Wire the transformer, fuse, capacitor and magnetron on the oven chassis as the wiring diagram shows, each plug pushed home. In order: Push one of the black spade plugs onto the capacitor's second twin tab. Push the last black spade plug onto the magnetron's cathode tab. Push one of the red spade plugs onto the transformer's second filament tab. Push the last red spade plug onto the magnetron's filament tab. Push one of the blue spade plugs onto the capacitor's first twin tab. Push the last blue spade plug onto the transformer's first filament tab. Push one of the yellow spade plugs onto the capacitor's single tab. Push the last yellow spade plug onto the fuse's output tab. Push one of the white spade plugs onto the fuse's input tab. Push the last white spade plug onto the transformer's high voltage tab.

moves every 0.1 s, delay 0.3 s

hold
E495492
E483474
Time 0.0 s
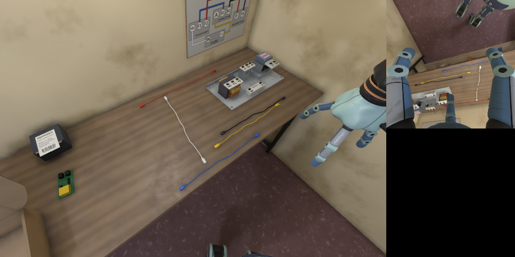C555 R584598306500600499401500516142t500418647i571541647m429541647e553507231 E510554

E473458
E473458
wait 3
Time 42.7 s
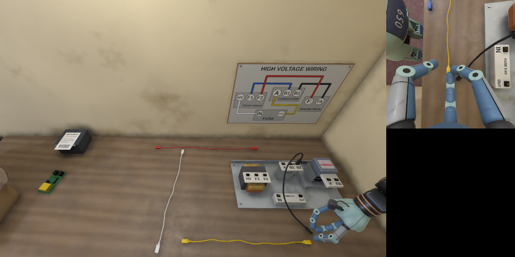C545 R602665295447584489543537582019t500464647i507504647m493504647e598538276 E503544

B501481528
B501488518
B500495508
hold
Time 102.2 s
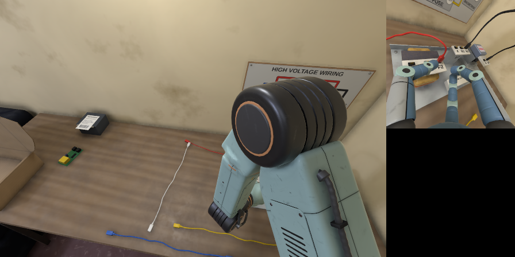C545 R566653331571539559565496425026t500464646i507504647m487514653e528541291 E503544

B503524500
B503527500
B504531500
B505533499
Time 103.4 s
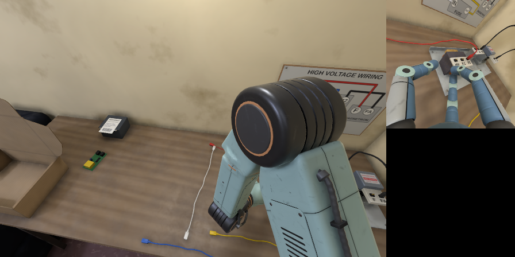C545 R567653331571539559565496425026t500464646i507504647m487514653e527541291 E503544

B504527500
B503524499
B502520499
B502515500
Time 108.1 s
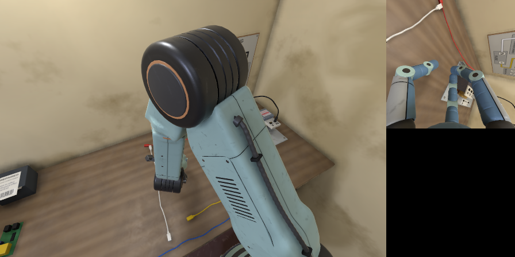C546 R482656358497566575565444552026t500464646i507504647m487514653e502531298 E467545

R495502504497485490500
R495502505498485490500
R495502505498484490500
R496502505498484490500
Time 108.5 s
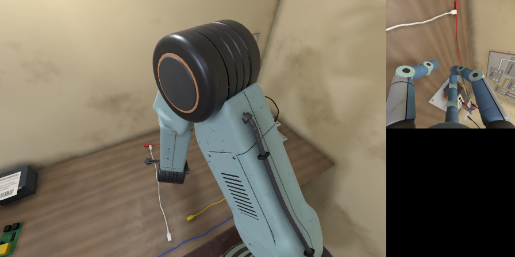C546 R480657359491571570541439567026t500464646i507504647m487514653e505530299 E467545

R496501504498485490500
R495502504498485490500
R495502504498484491500
R496502505499484491500
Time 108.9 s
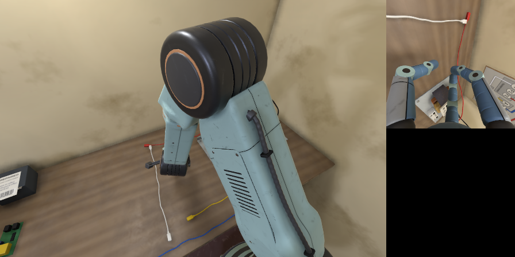C546 R478658361486575565514437576026t500464646i507504647m487514653e507529300 E467545

R496501505499484491500
R496502504499484491500
R495502504499484491500
R495502504500484491500
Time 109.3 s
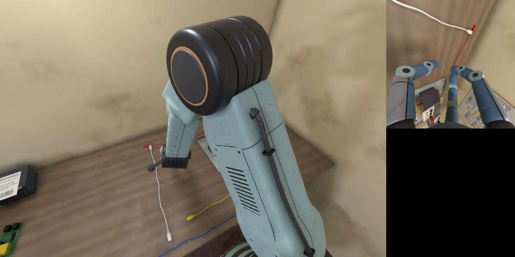C546 R476659363482578560487438577026t500464646i507504647m487514653e508529301 E467545

R496502505500483491500
R496502505500483491500
R495502504500484491500
R495501504500484492500
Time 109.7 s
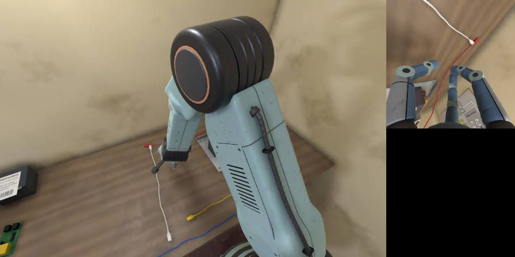C546 R473660365479582554460443571026t500464646i507504647m487514653e509530303 E467545

R495502505499483492500
R495502506499483492500
R494502505500484492500
R494502505500484492500
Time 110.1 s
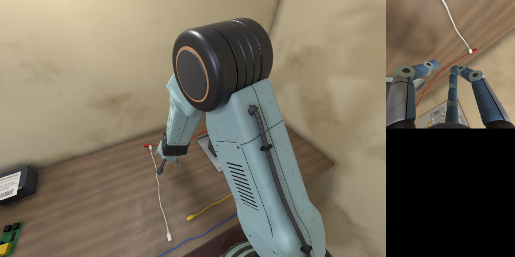C546 R471661367477585548436450558026t500464646i507504647m487514653e509531305 E467545

R494503505499483492500
R494503505499483493500
R494502506499483493500
R494502506499483494500
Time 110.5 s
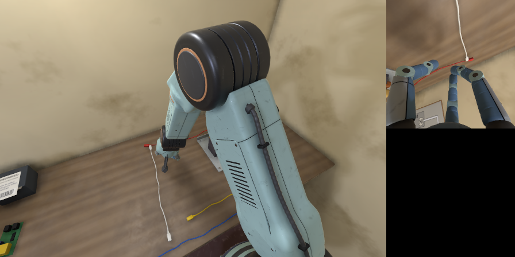C546 R469662369476588541418459539026t500464646i507504647m487514653e509533307 E467545

R494502505500482494500
R494502505500482495500
R494502505500482495500
R495503505500482495500
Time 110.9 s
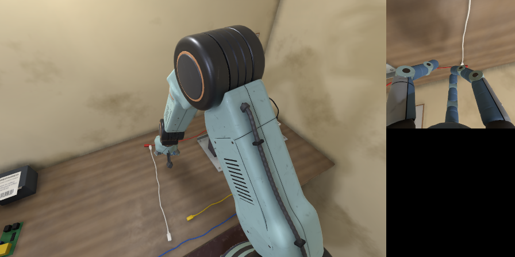C546 R467663371475591534407467520026t500464646i507504647m487514653e509534309 E467545

R495503505500482495500
R495502505500483495500
R495502504500483495500
R495502504501482495500
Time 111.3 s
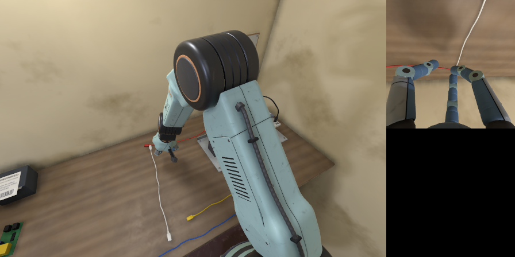C546 R464665373474593527403475493026t500464646i507504647m487514653e508537312 E467545

R496502504501482496500
R496502504501482496500
R496502504502482495500
R496502503502482495500
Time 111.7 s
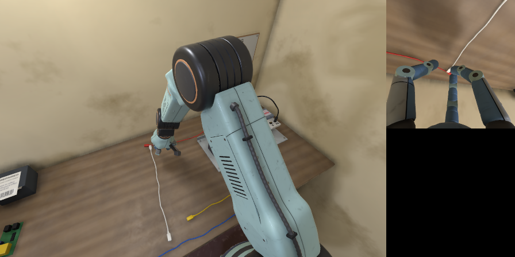C546 R462666374475594521407482467026t500464646i507504647m487514653e507539314 E467545

R496503503501482496500
R496503504501482496500
R496502504502482495500
R495502503502482495500
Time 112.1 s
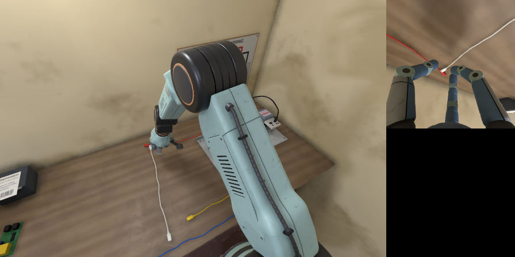C546 R460667376476596515421490439026t500464646i507504647m487514653e505543317 E467545

R496502503501484496500
R498501502500490498500
hold
R500500500
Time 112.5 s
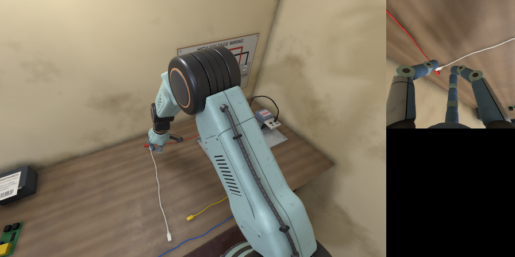C546 R458668377479597512438496422026t500464646i507504647m487514653e504545318 E467545

hold
R499500500501499499500
R498501502501492498500
R497502503501486497500
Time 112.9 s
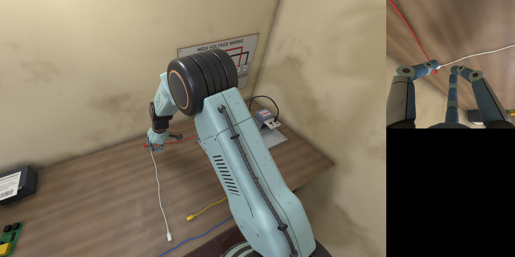C546 R458668378480597510445497417026t500464646i507504647m487514653e504546319 E467545

R497503504501483496500
R496503503501482495500
R496503503501482495500
R496503503501482495500
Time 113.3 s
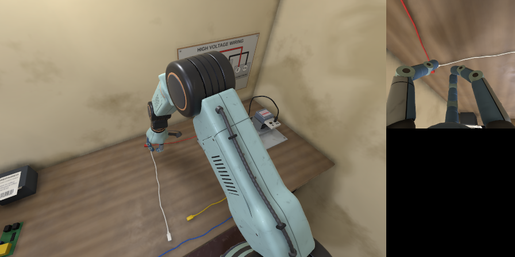C546 R457669379482598508461500408026t500464646i507504647m487514653e502548320 E467545

R496503503501482496500
R496504503500482496500
R496504503500482495500
R496504503501482495500
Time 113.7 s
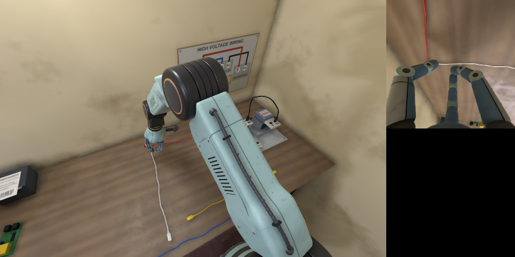C546 R455670380487599505488503401026t500464646i507504647m487514653e500552322 E467545

R496505502500482495500
R497505502500482495500
R498506502500485496500
R498506501499489497500
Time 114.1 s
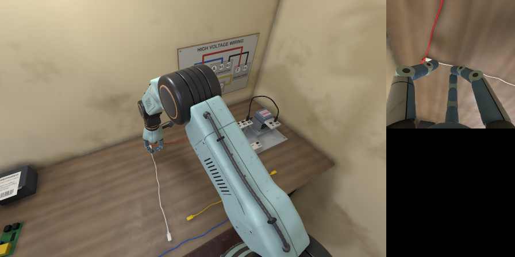C546 R454672381493600503512504401026t500464646i507504647m487514653e498555323 E467545

R499508500499492497500
R500510500499494498500
hold
R500502500500499500500
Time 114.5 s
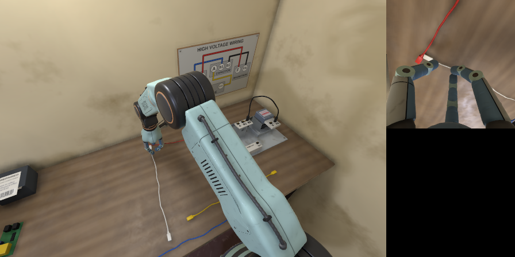C546 R453675382499600500534501406026t500464646i507504647m487514653e495560325 E467545

hold
R500500500
R500502500500501500500
R501511498500503499500
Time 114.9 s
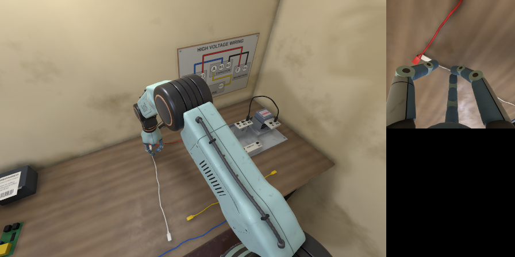C546 R453677382500600500537500407026t500464646i507504647m487514653e494562325 E467545

R502520497500505499500
R501520498500504500500
R500515499
R499508499
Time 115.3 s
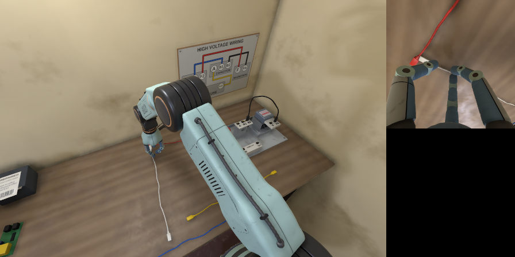C546 R454681381501600500533500406026t500464646i507504647m487514653e493564326 E467545

R497508497
R492508494
R487507491
R484506489
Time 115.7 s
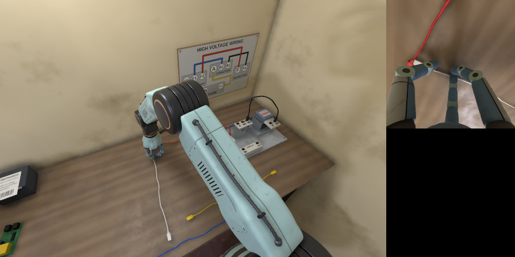C546 R453684380500600500532500405024t500464646i507504647m491513652e492566327 E467545

R482505487
R482504487
R482504487
R482504488
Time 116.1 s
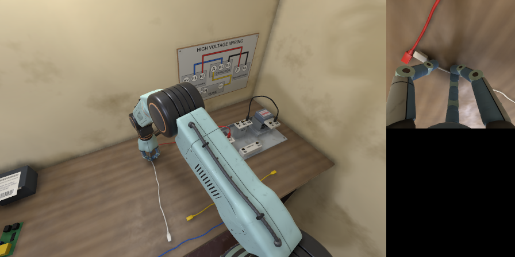C546 R447684376500600500532500405021t500464646i509503647m499510649e489567324 E467545

R483503488
R491498493
R499492499
R504481503m495504502
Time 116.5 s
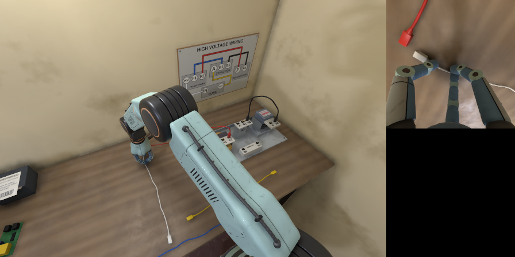C546 R440684371500600500532500405021t500465646i509503647m498510649e485567322 E467545

R506473504
R504481503
R502494501
hold
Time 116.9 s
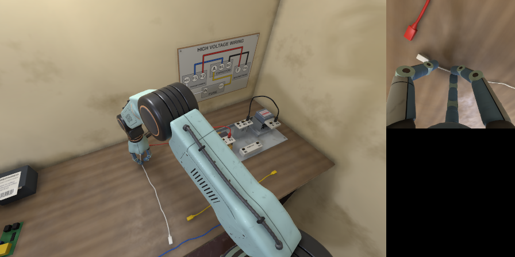C546 R441677372500600500532500405026t500465646i507504647m490515653e488562320 E467545

hold
R502499503501505501500
R503498506501510503500
R504497509501514504500
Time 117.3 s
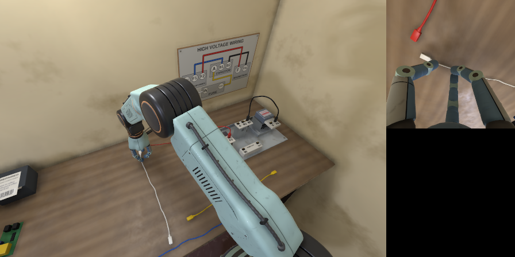C546 R441675372500600500532500405026t500464646i507504647m490515653e488561320 E467545

R505496510502516504500
R505495510502517505500
R505495510502518505500
R505496510502518505500
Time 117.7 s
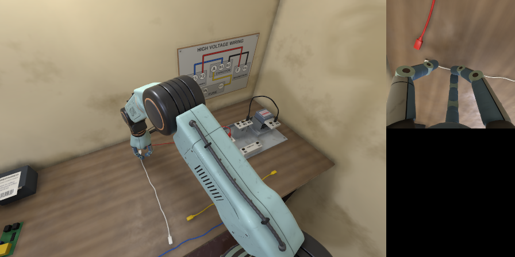C546 R443674375496600502515503401026t500464646i507504647m490515653e490560321 E467545

R505497510502517505500
R505497511502517505500
R505496511502518505500
R505496510502518505500
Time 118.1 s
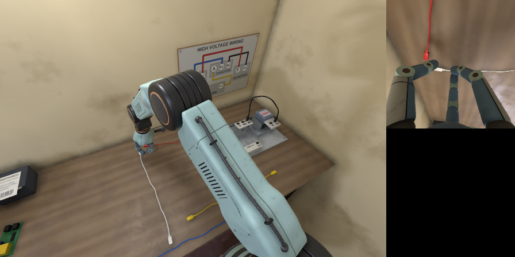C546 R445672380489599508485506401026t500464646i507504647m490515653e494557321 E467545

R504497510502517505500
R504497511502517505500
R504497511502518505500
R504498510502518505500
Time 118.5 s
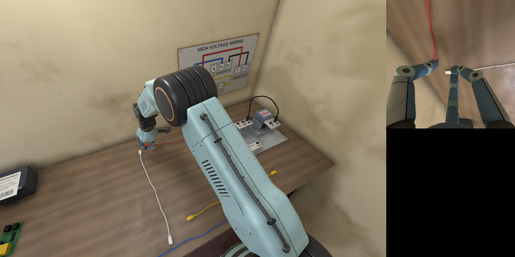C546 R447671385485598514459507409026t500464646i507504647m490515653e496555322 E467545

R503499510502517505500
R502501511502517505500
R502503511502517505500
R501505511502517505500
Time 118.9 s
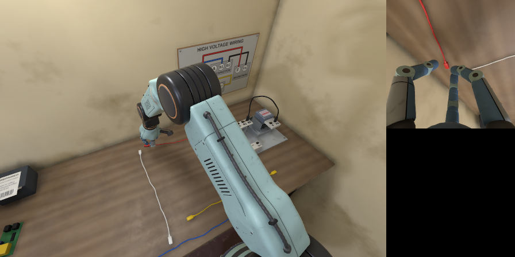C546 R448670390482596522436505424026t500464646i507504647m490515653e498554322 E467545

R499507510502517504500
R497509509502515504500
R496511508502512503500
R496512508501508502500
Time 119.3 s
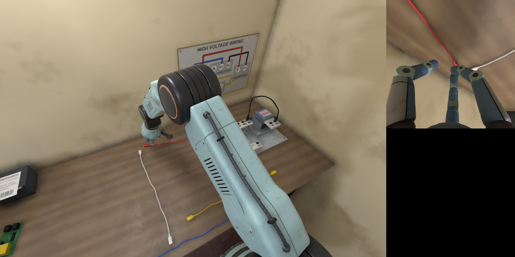C546 R449672395482594529418502443026t500464646i507504647m490515653e497556323 E467545

R496512508501504502500
R498508506501502501500
hold
hold
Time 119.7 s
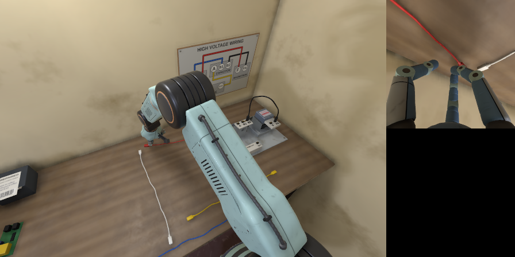C546 R447677399483593533411500454026t500464646i507504647m490515653e495561325 E467545

hold
R498504503
R496508506500499500500
R496510507
R497511506
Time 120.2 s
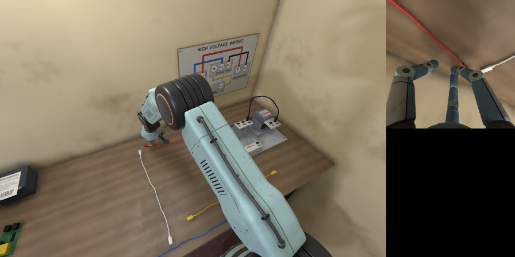C546 R447678400483593534411500455026t500464646i507504647m490515653e495562326 E467545

R498512504
R499512501
R500507500
R501502499
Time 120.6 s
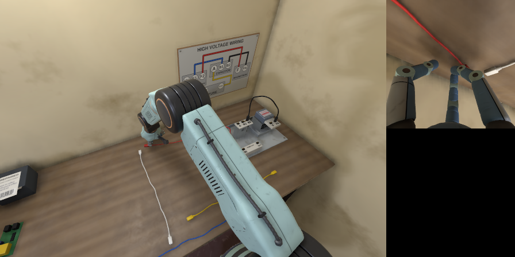C546 R445682402483593533411500454026t500464646i507504647m490515653e493568328 E467545

R503500494
R505500490
R506500488
R505499489
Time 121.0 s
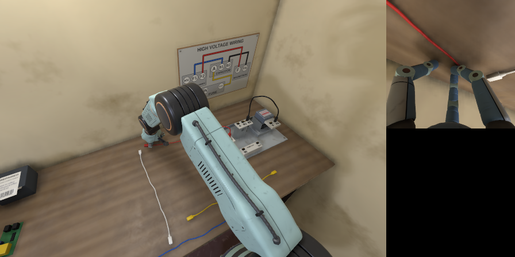C546 R445685402483593533411500454026t500464646i507504646m490515653e493568328 E467545

R503495494
R500488500
R499479501
R500474501
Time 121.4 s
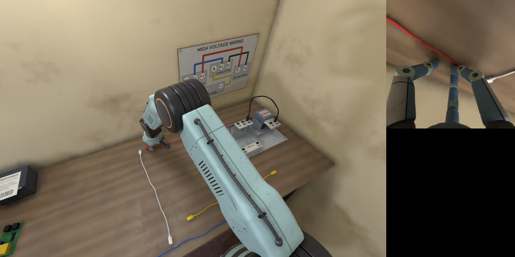C546 R447685398483593533411500454025t500464646i507504646m490515653e494565327 E467545

R500482500
R500493500
hold
hold
